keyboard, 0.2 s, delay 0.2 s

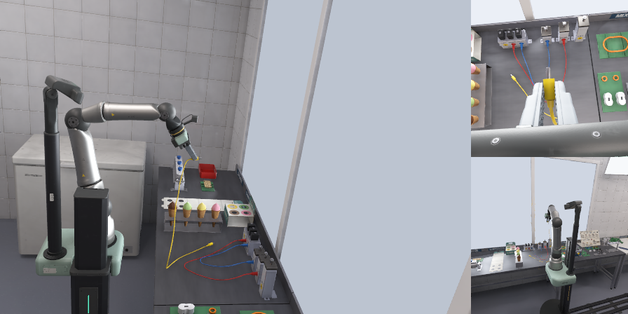R -96 603 1574, 57 81 9, 17 0 -99, 12. Base. Camera 1188, 5 35 94, 99 -13 0

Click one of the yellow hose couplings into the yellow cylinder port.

> d9 f36 s17 k1 e2 j2 x12
